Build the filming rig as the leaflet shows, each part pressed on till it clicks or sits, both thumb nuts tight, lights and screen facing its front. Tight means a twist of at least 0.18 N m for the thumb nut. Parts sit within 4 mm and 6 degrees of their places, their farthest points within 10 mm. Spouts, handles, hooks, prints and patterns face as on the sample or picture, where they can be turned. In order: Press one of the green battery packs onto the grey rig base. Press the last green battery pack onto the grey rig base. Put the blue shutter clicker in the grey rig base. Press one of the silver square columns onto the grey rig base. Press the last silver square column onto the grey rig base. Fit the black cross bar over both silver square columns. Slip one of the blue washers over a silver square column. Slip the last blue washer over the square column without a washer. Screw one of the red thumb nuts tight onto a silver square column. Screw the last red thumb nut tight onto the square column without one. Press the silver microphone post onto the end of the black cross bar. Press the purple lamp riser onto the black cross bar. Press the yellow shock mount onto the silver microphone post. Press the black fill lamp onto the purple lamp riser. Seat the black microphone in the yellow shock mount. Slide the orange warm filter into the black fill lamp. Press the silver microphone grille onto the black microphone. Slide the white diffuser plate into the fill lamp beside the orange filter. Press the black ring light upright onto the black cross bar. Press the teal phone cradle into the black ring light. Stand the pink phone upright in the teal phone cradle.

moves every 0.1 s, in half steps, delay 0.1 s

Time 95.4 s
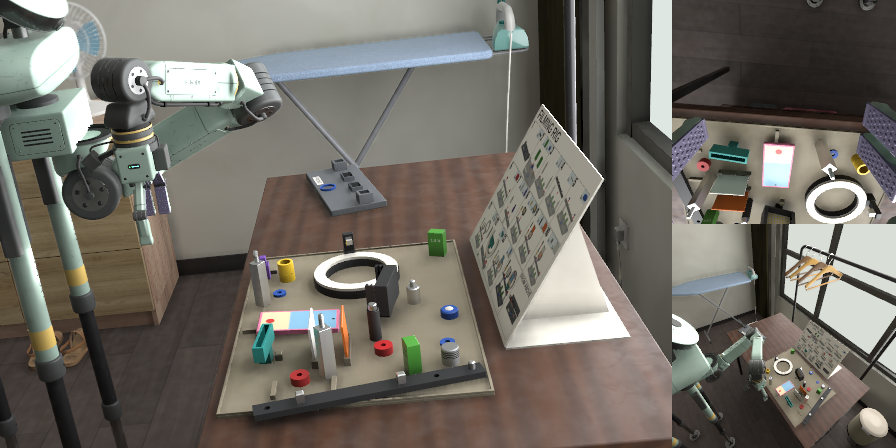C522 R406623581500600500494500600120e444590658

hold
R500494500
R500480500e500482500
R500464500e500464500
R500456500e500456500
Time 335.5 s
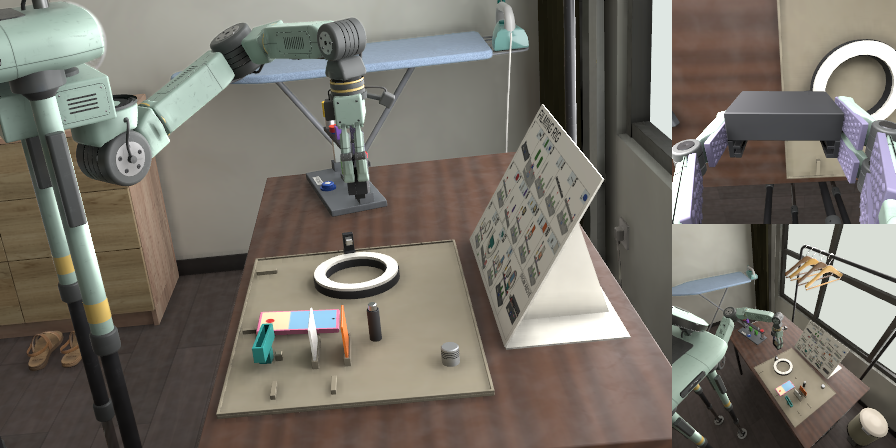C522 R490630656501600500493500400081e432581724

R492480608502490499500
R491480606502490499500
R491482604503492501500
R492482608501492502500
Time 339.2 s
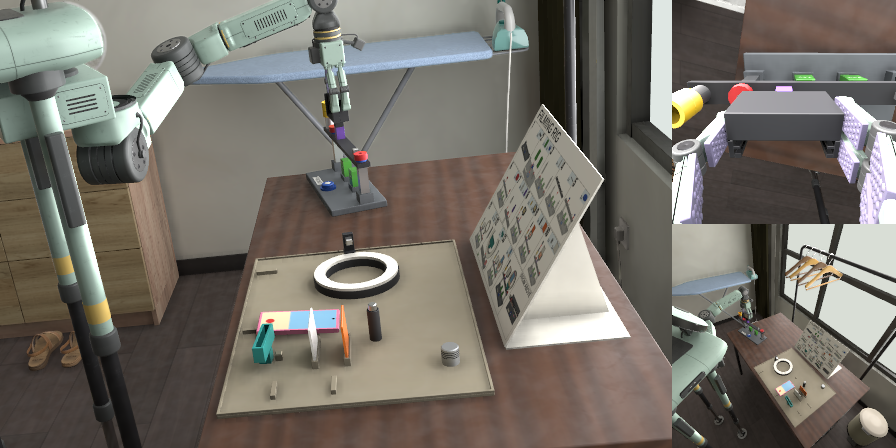C522 R481625763501600501522501403081e395589749

R500494500
hold
R499492498
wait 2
R499494498502500499511
hold
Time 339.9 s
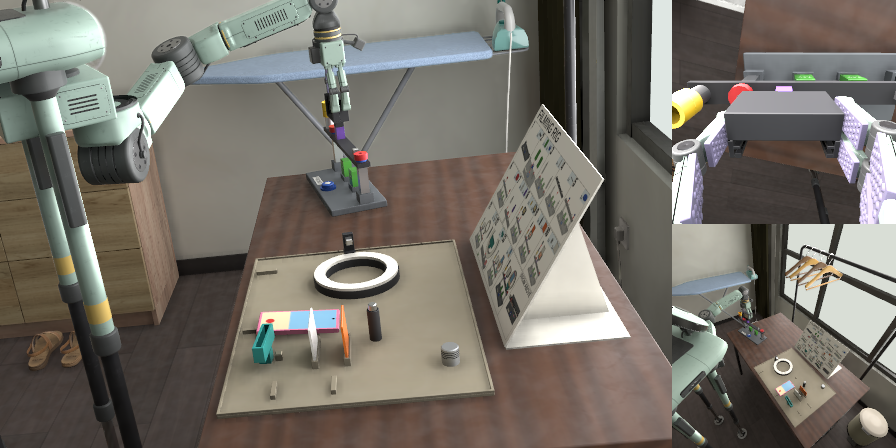C522 R481625763501600501522501403081e395588748

hold
hold
R501502502
hold
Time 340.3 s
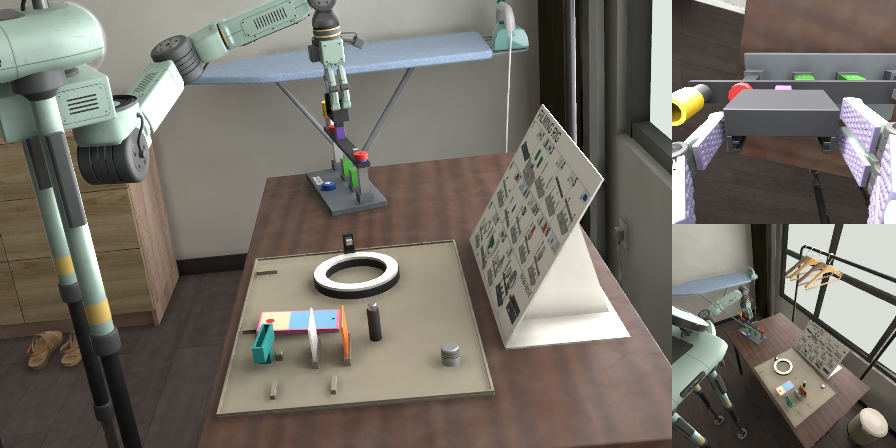C522 R481624762501600502522501403092e394588748

R500492500
R500476500
R499460498
R500450496
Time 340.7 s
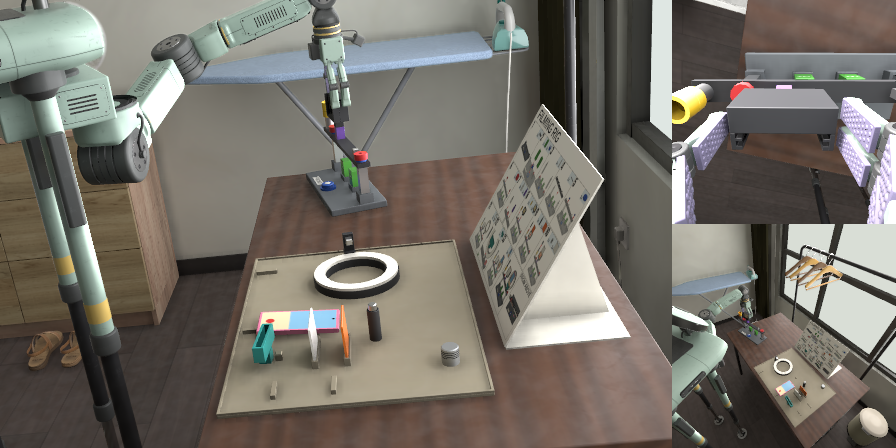C522 R481621762501600501522501403092e395587748

R502454478500506500460
R503464447500514500460
R503478419500520500460
R504488404498524501460
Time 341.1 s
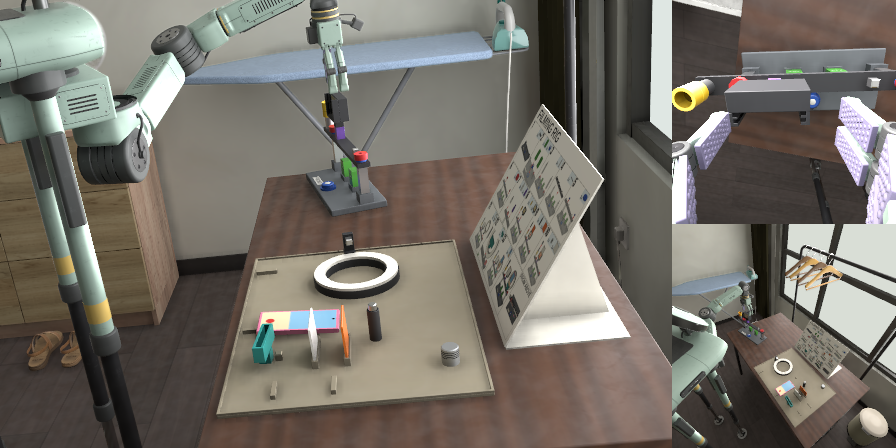C522 R481612757501600501517501402087e396582746

R504496393498528501460
R505502391501528502462
R505504391500526500500
R505506391498528501500
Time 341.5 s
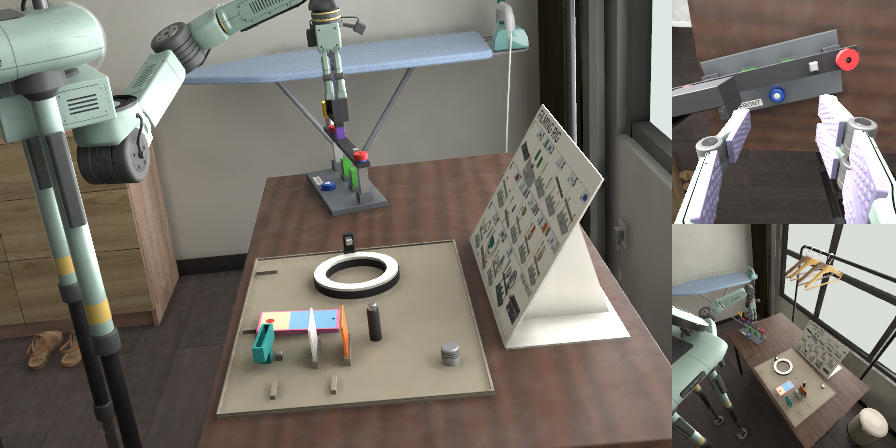C522 R482611734501600502498502400053e397580745

R506510393498528501500
R507512388498528501500
R505512391498526501500
R504512393498526501500e547506482
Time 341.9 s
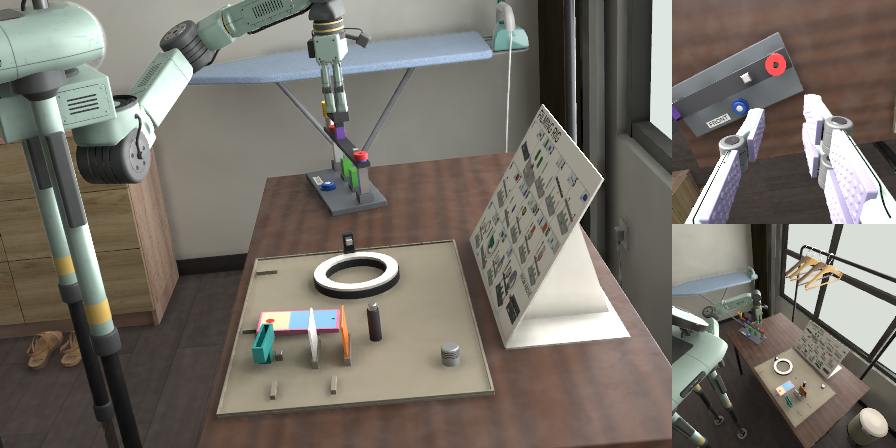C522 R484612710501600501477502403033e404580742

R505514391498528501500
R505516391498528501500
R505514395498526501500
R506516393498528501500
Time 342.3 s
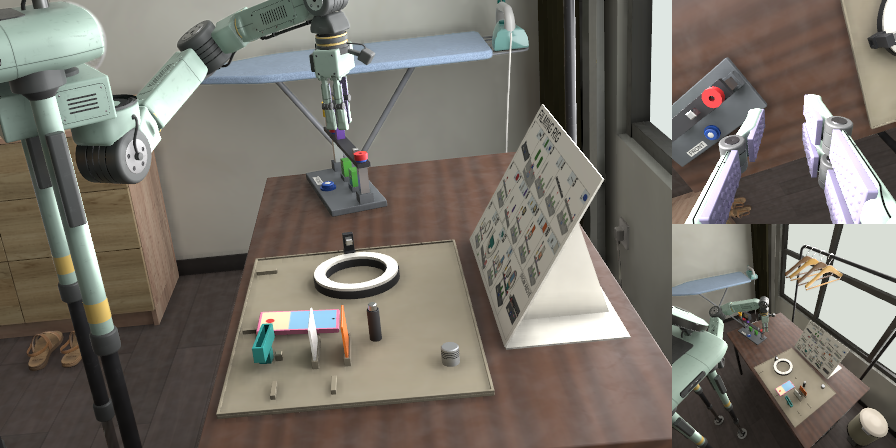C522 R485615686501600501457501410033e414580737

R506518393500528500500
R505518391500528500500
R504518392498526501500
R504518393498526501500
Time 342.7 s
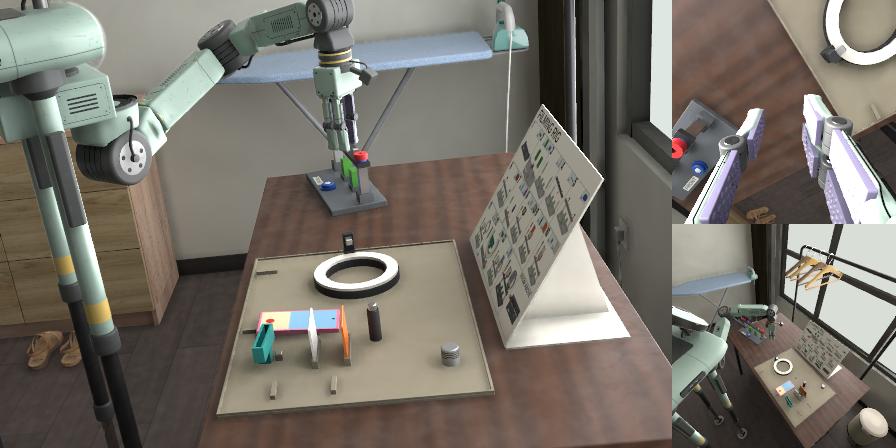C522 R486619662500600501439501421033e427580727

R506520393497528499500
R505520395499526498500
R504522393500526500500
R507522395498526501500
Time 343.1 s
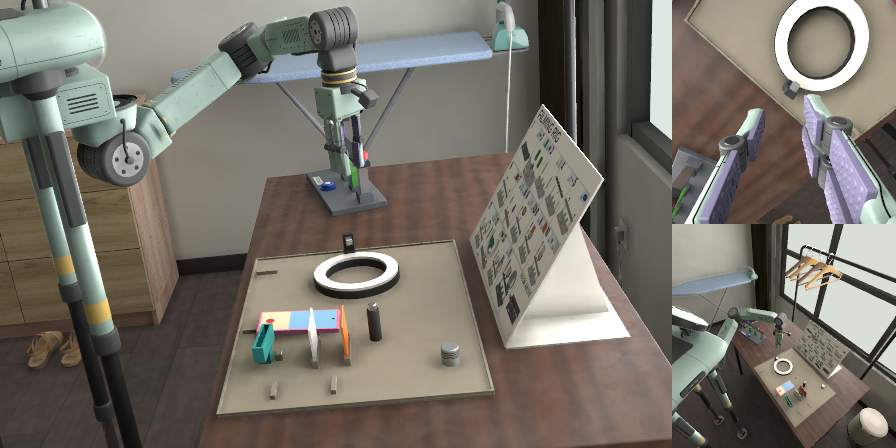C522 R487624638500600501424501435033e440580713

R504524393497528499500
R505524395499528498500
R506524397500526500500
R505526395498526501500
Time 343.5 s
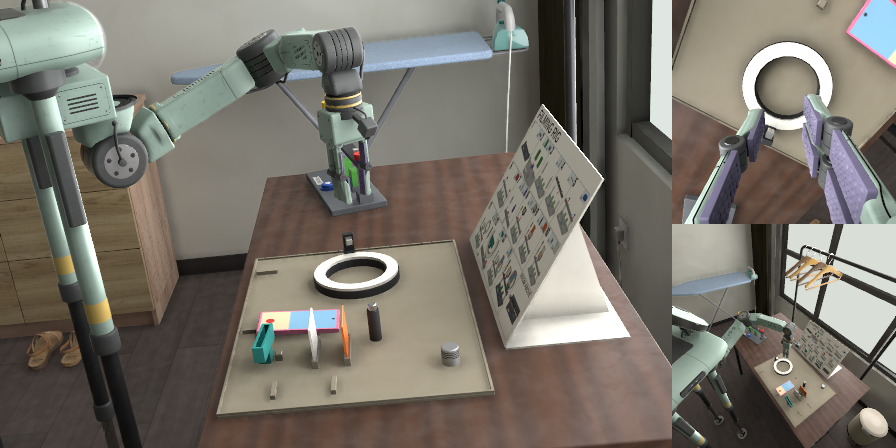C522 R488629615500600501412501452033e451583696

R506528393497526499500
R506530397499526498500
R504532398499526498500
R505534400499526498500
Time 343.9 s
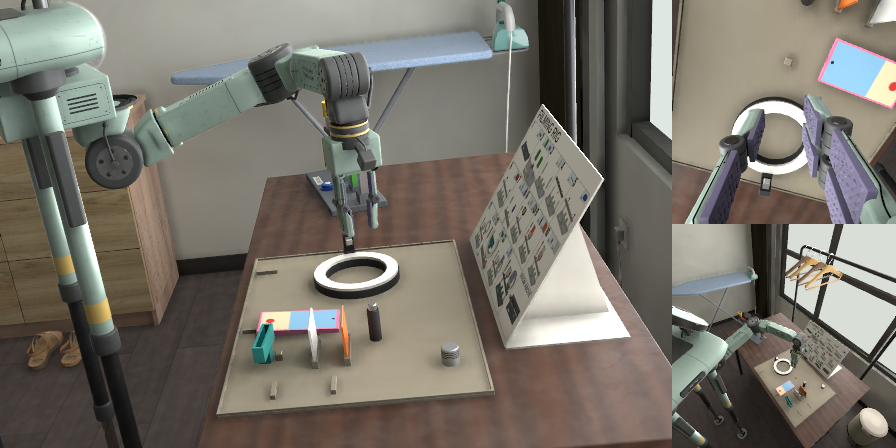C522 R489635591500600501404500471033e457586675

R505538402499526498500
R506542408498524501500
R504542428498518501500
R504538455499510498500
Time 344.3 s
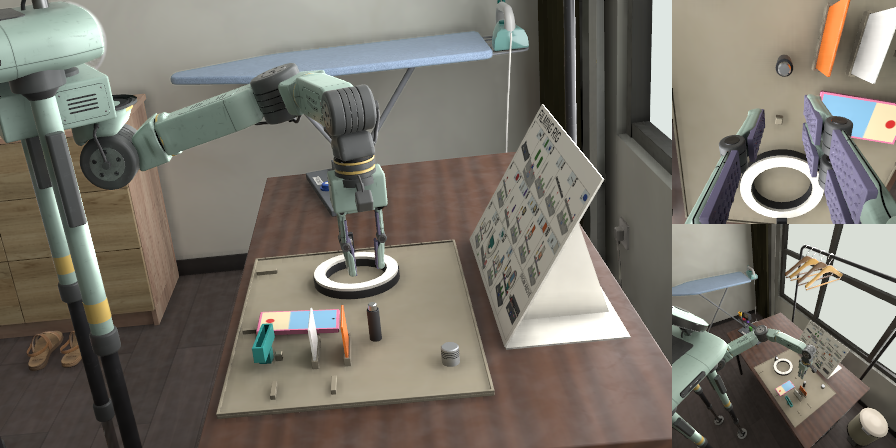C522 R490643570499600501401499490033e459592654

R504526481499504498500
R502512495
hold
hold
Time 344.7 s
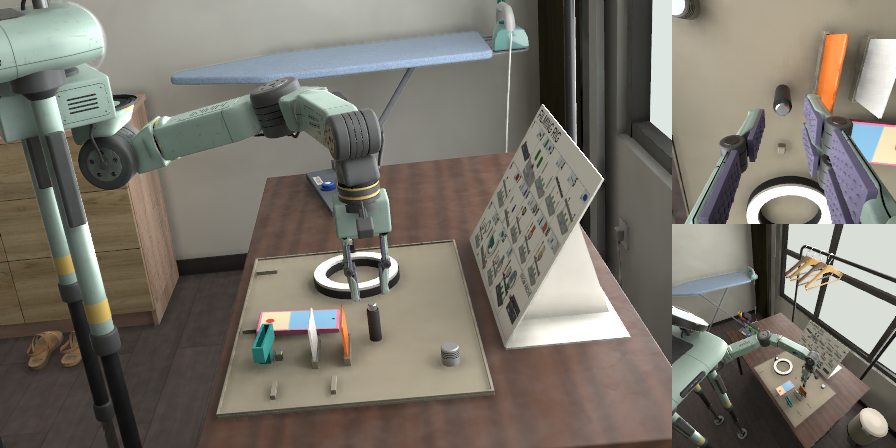C522 R491649564500600501400500495033e458596647

hold
hold
R500512500497500499500
R502526499
R503542501
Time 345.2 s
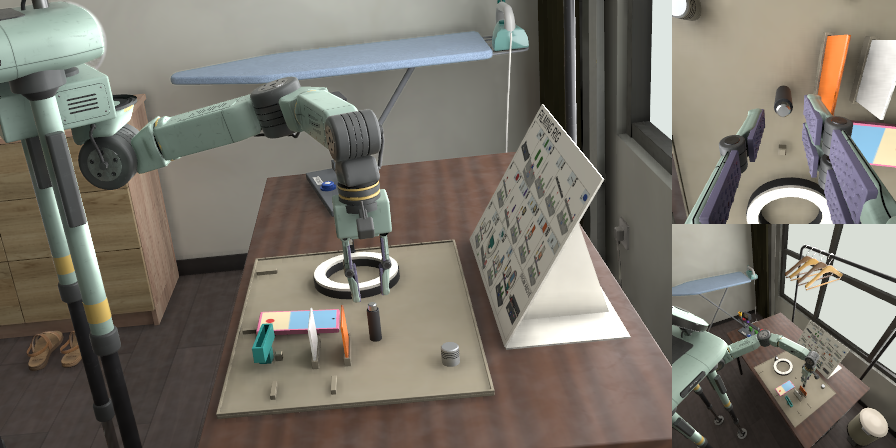C522 R491650563500600500400500495033e459596648

R500552500
R500546500
R500532500
R500516500
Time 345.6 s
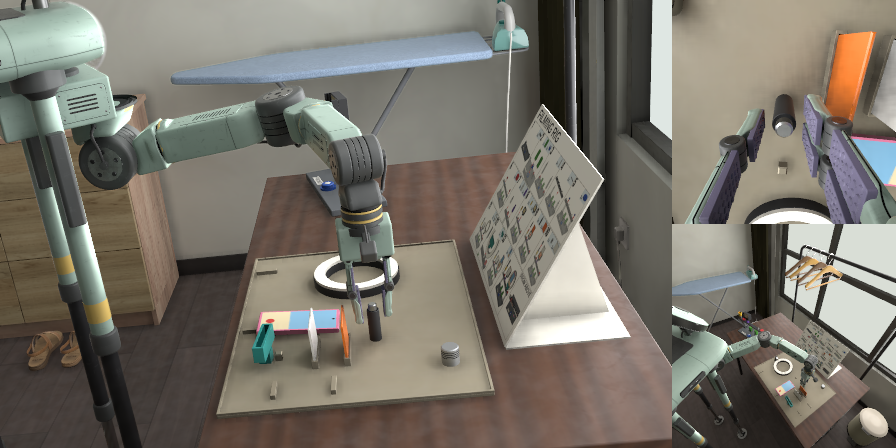C522 R491660564500600500400500495033e460601649

hold
hold
R500500500500500500476
hold
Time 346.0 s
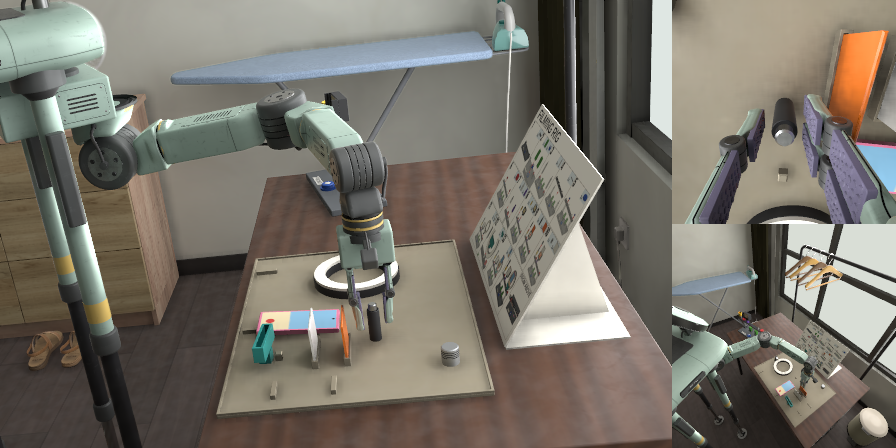C522 R491662564500600499400500495033e460602649

hold
hold
hold
hold
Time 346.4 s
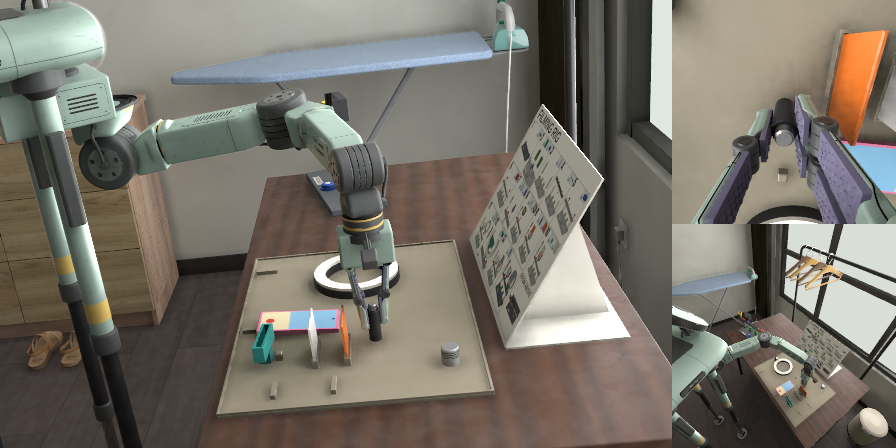C522 R491662564500600499400500495018e460602649

hold
hold
hold
hold
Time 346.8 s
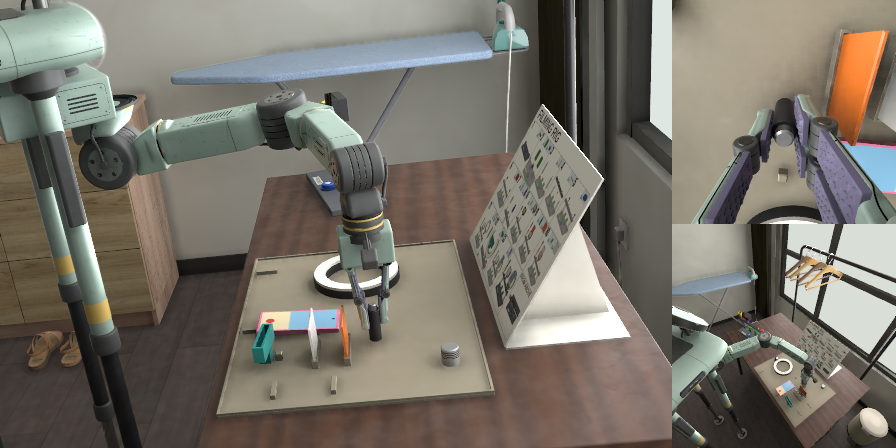C522 R491662564500600499400500495017e460602649

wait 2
R499482503
R499464509
R498446533
R496438557500502500500
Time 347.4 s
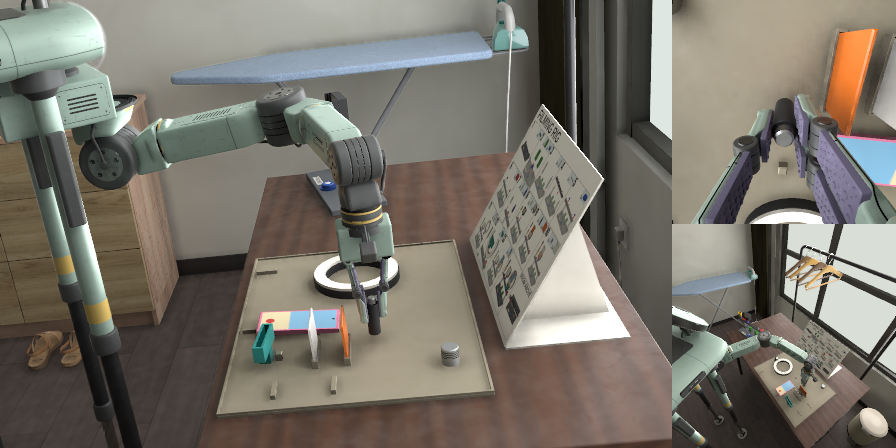C522 R491658564500600499400500495017e460600650

R496436579e501472577
R494444590
R494450596
R493452599
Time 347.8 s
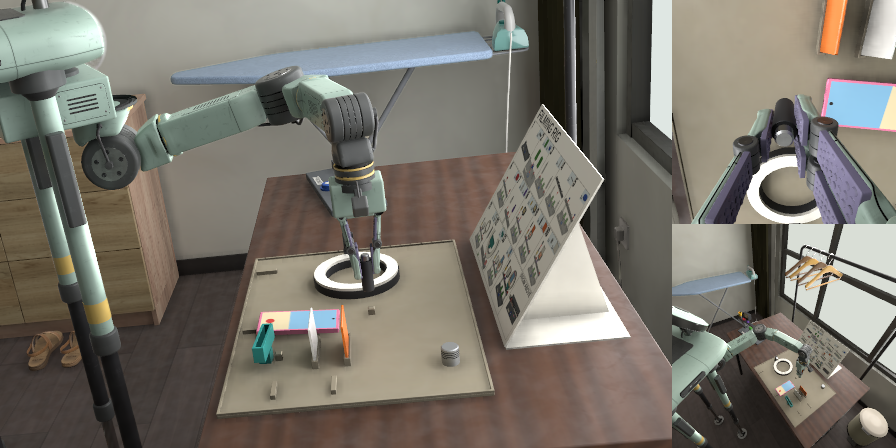C522 R490645580501600499400501496017e460593666

R492456602
R492460604503502501500
R494464601
R494464603
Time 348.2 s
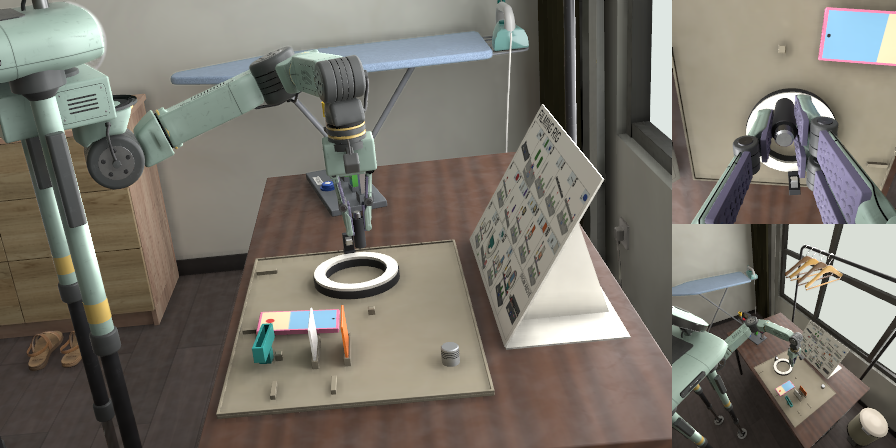C522 R488635602501600499400501496017e456588686

R493466605501502502500
R492468604
R492470604
R493470605
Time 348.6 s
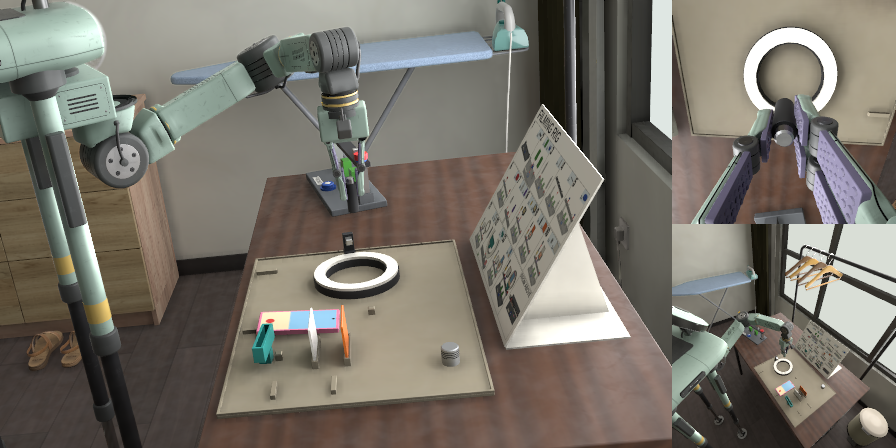C522 R486628625501600499400501498017e448586705

R493472605
R493474605501502502500
R494474603e444492560
R493474605e434480557
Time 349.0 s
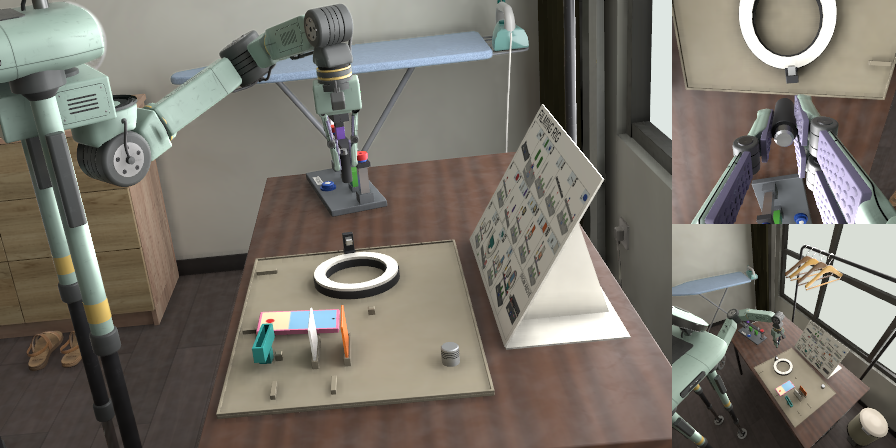C522 R485622648501600499400501498017e437585721

R492476604e438484550
R492478604
R494478607502502499500
R493478605e441490535
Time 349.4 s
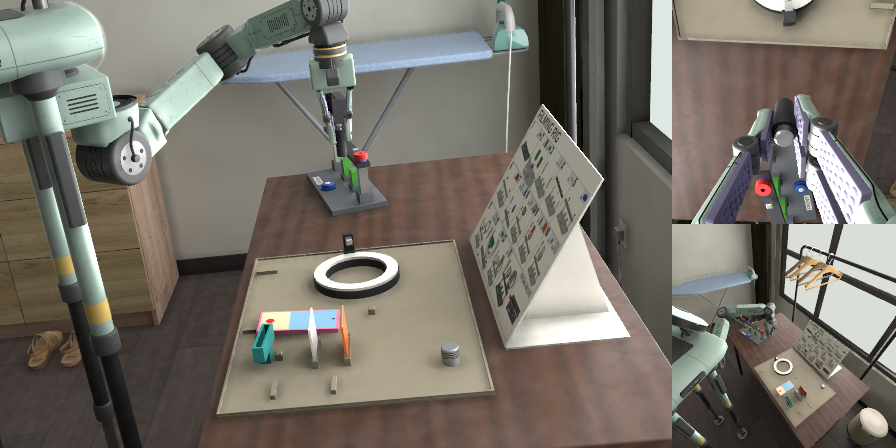C522 R483616671500600499400500499017e423583733

R492480604501502502500e436478529
R494480607e442486527
R494482607
R494484607
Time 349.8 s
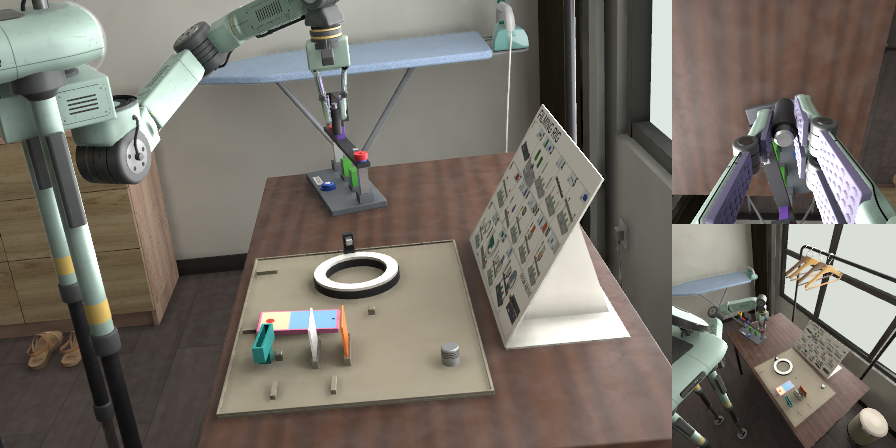C522 R482611695500600499400500500017e409581740

R493484605e451484512
R493484605502502499500e453478507
R492484608e465492509
R493488610
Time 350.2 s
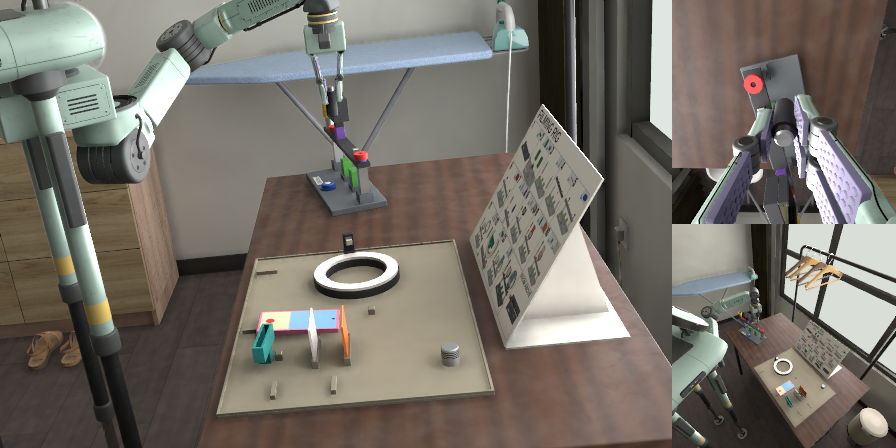C522 R480608718500600499400500501017e399579743

R493490605
R494490607
R494492607503502501500
R494496607
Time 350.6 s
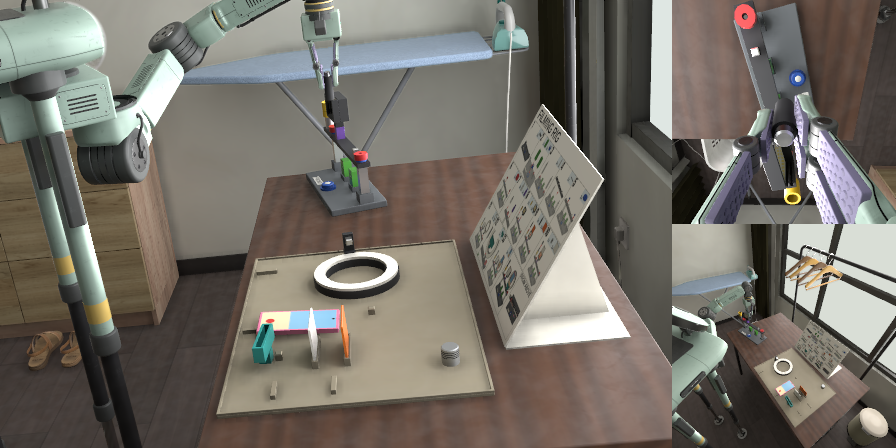C522 R478605742500600499400500501017e395580745

R494500607
R494502607
R494508607502502499500
R495516605
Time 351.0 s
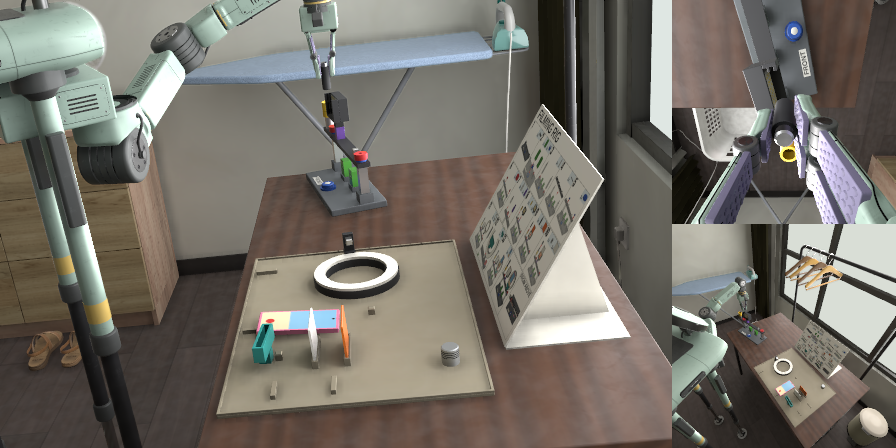C522 R476605766499600499400499502017e397581745

R496528596
R497538576
R500542545
R503540518
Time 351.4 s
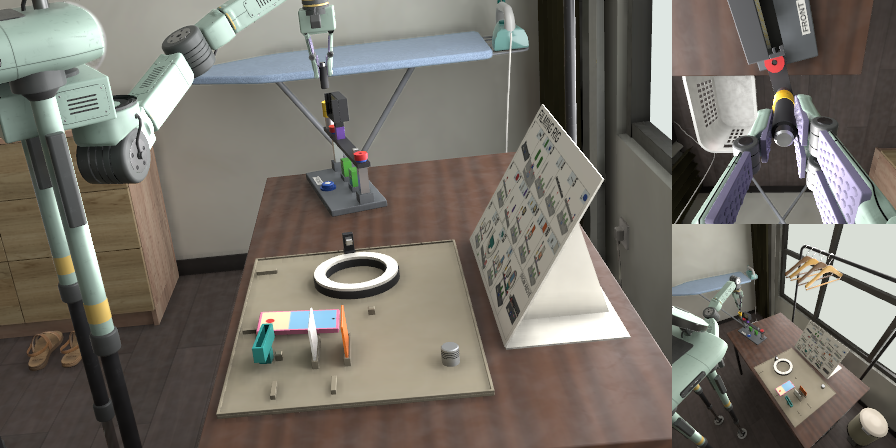C522 R475610786500600499400500503017e403583744

R503522503
hold
hold
R501508497
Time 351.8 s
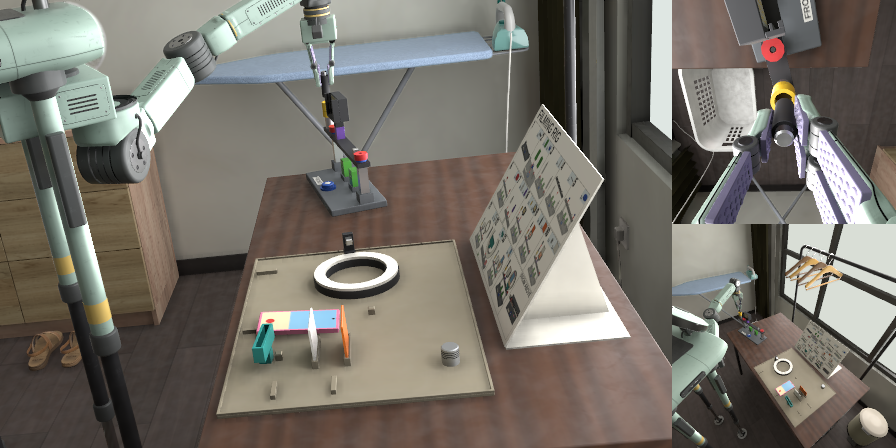C522 R475616789500600500400500503017e403586745

R501516497499500498500
R502520499
R500518500
R501520497
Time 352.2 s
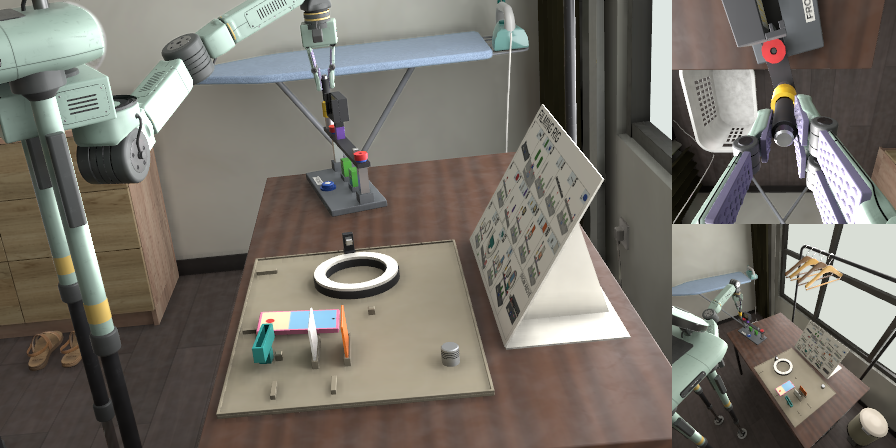C522 R475619789501600500400501503017e401588746

R500524500
R500528500
R502530499
R502522499
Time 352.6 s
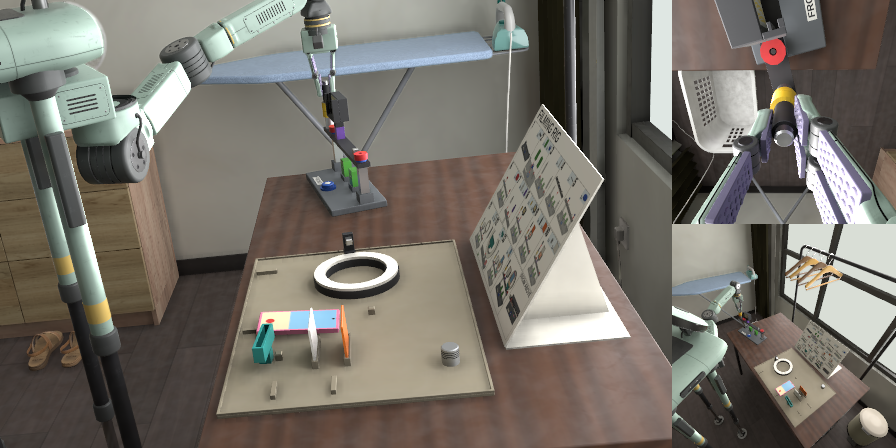C522 R475622788501600500400501503017e399590747

hold
hold
R502506499
R500500500500500500512
hold
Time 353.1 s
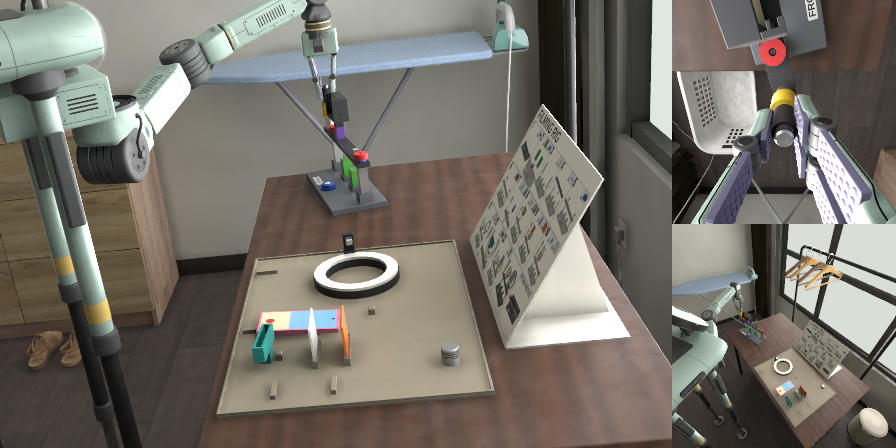C522 R475624789501600500400501503017e399590748

hold
hold
hold
hold
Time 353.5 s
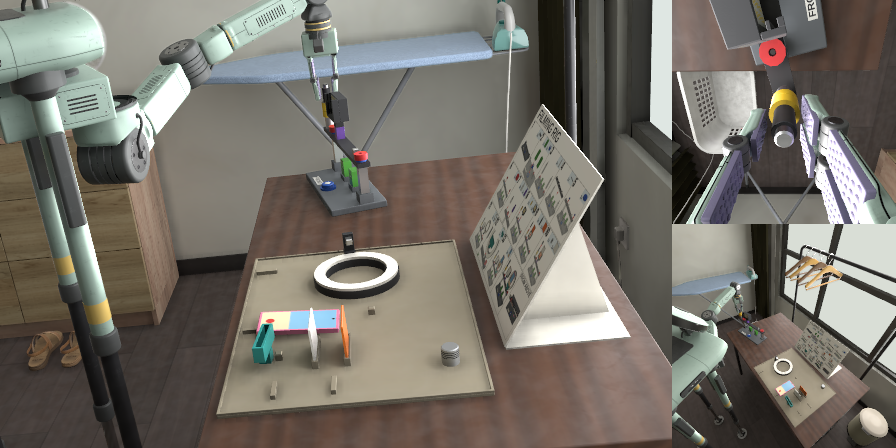C522 R475624788501600500400501503030e399590748

R502482499
R500462500
R499444498
R499438496500500500487
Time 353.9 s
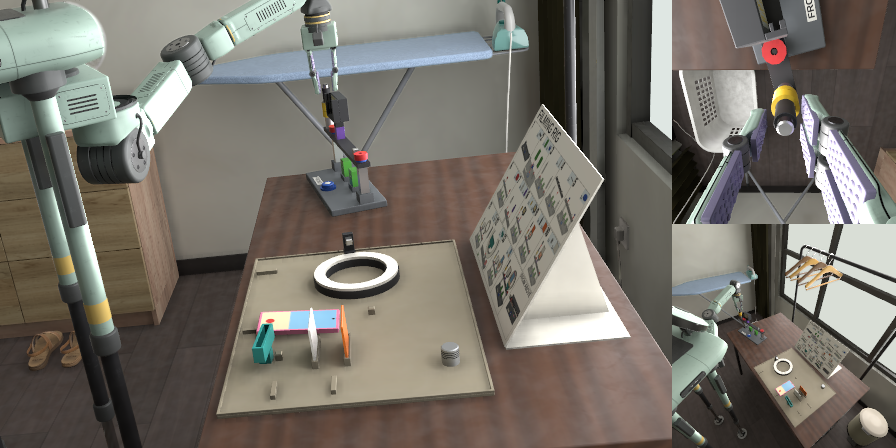C522 R475618789501600500400501503030e400588747

R501448480
R502464461
R501476431
R500486406
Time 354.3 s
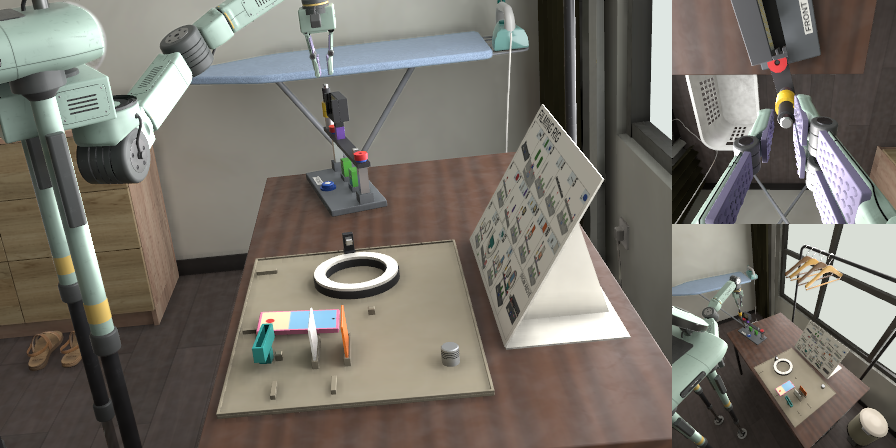C522 R475608782501600500400501503017e402582744

R500494393
R500500389
R503504390
R503506390
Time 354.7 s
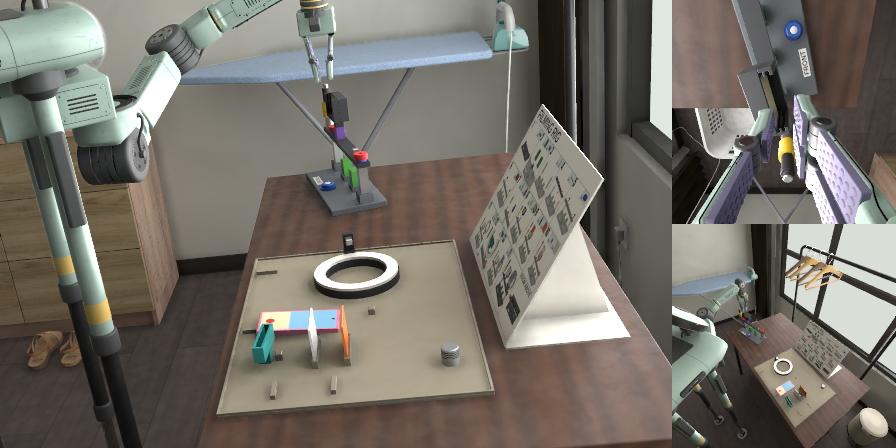C522 R475607759501600501400501503017e393582746

R501508386
R501510390498498501500
R502512388
R503512390
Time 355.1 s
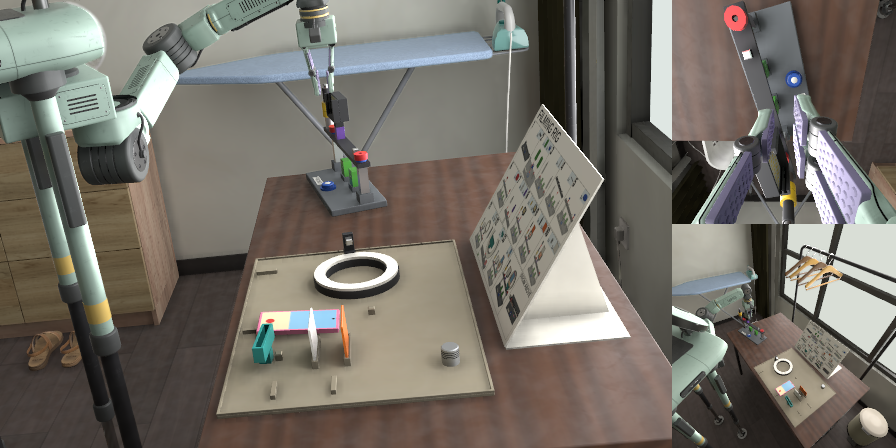C522 R476609734501600501400501502017e392581746

R503512390
R502512388
R502512388
R502514388
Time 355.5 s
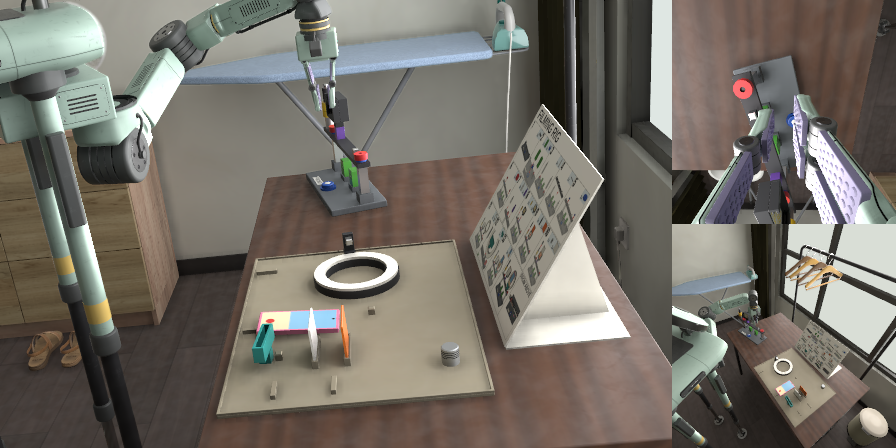C522 R476611710501600501400501502017e396579745

R502516388
R502516388
R502516392498498501500
R502516388
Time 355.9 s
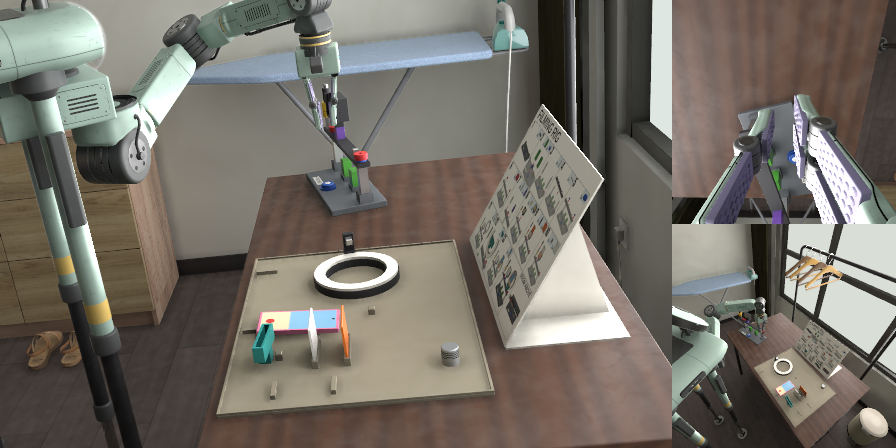C522 R477615686501600501400501502017e405576740

R504516392
R502518392e571514462
R502518392e574520459
R504520392
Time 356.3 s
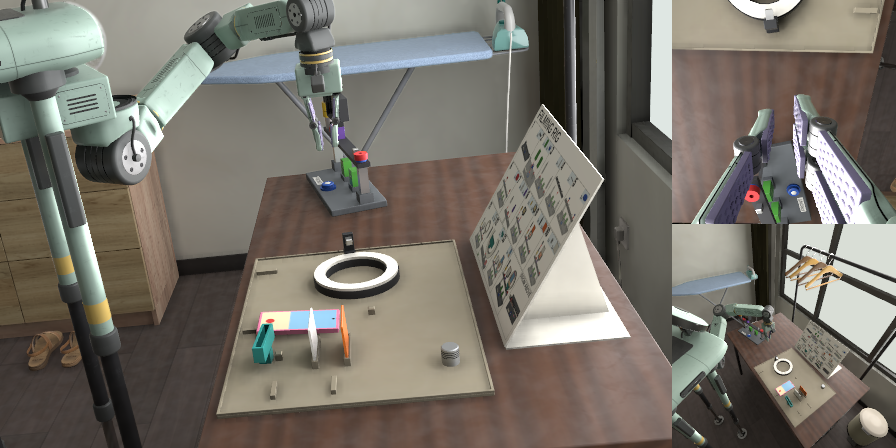C522 R477618661500600501400500501017e419575731

R502518392
R500518389e572518436
R501520390e572526432
R502522394
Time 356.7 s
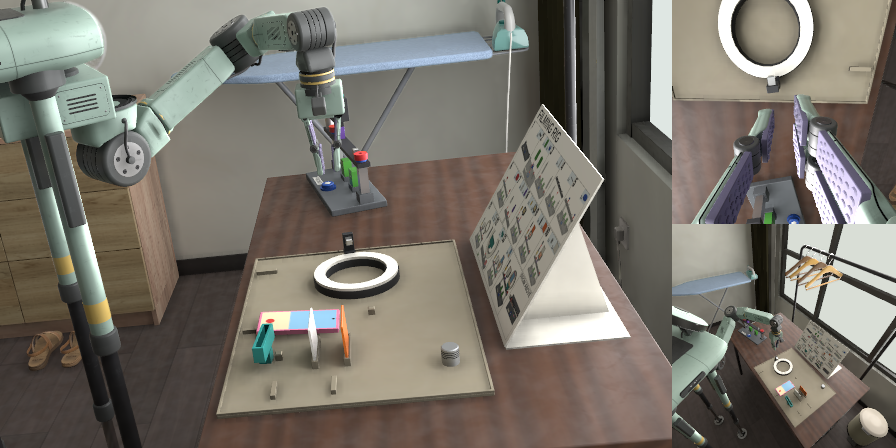C522 R477623637500600501400500501017e435577718

R502522392
R501522390
R502522394498498501500
R502524394
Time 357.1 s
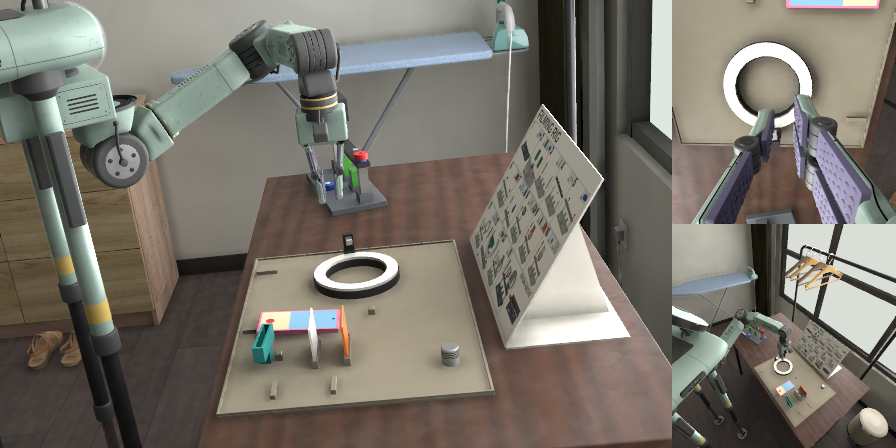C522 R477628613500600501400500501017e446578700

R502526392
R502526394499500498500
R502526394
R502528394
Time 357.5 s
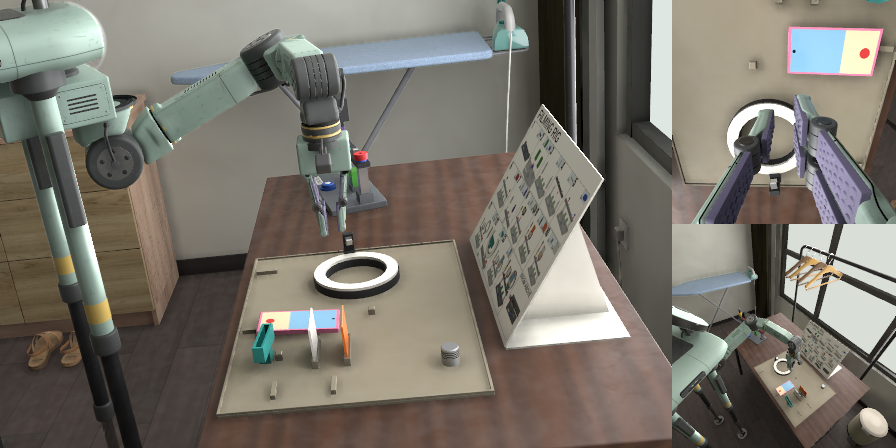C522 R478633590500600501400500500017e454579679

R503532396
R503536396
R503540402
R502542411497498499500
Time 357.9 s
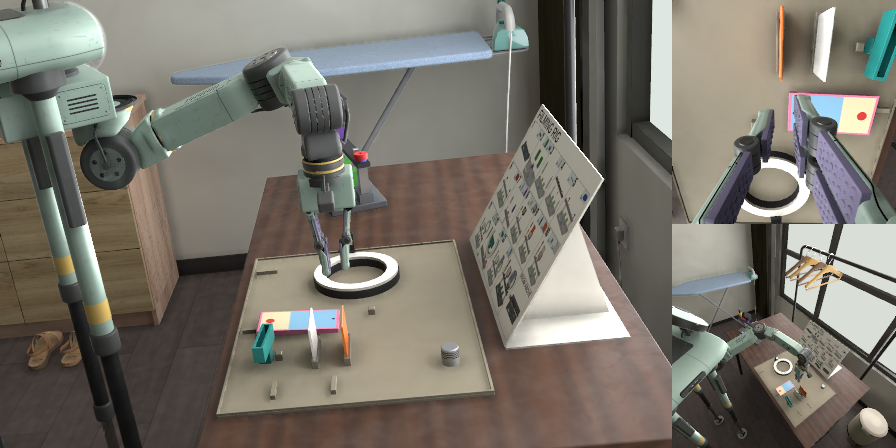C522 R478641566499600501400499500017e456584656

R502538439
R503530469
R505518490
hold
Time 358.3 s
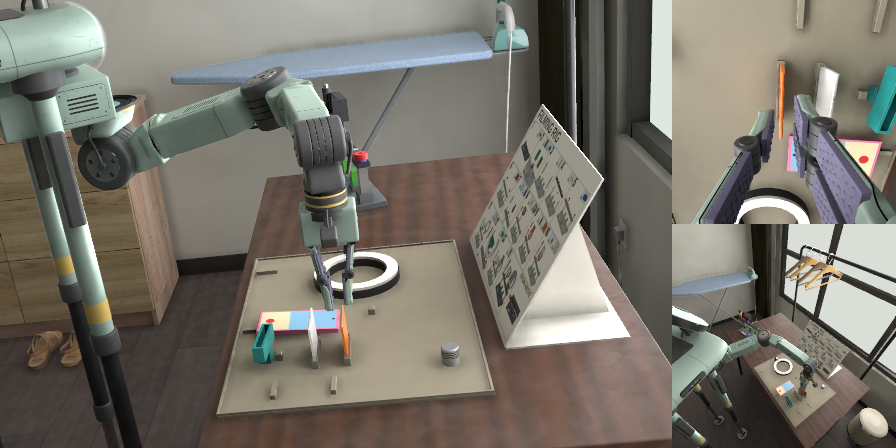C522 R478648555500600500400500499017e456590642

hold
hold
R500500500
hold
R500504500
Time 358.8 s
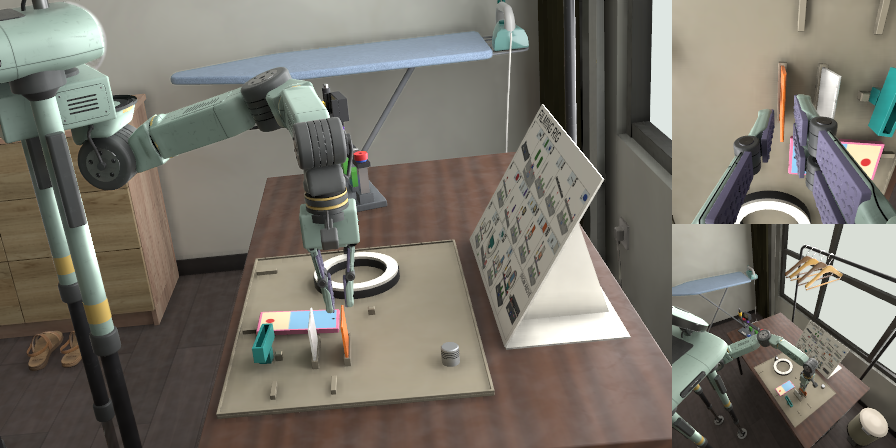C522 R479648555500600500400500499017e456590642

R503510501
R503522501
R503532501
R501532502
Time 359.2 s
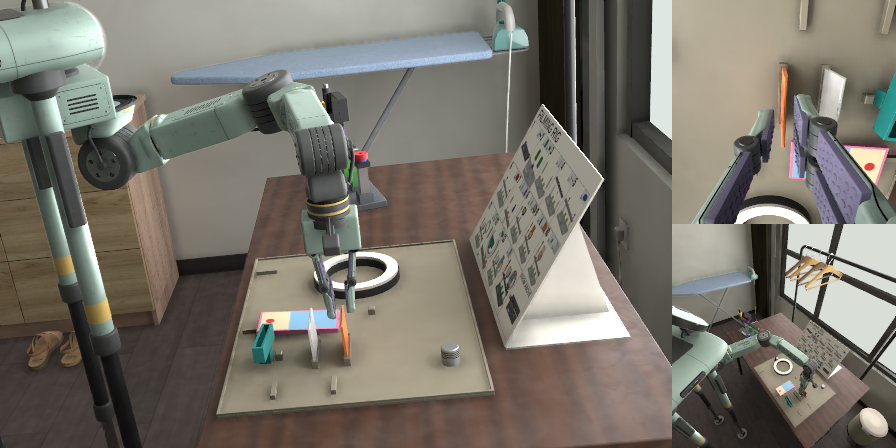C522 R479652555500600500400500499017e456591643

R500524500
R500516500
hold
hold
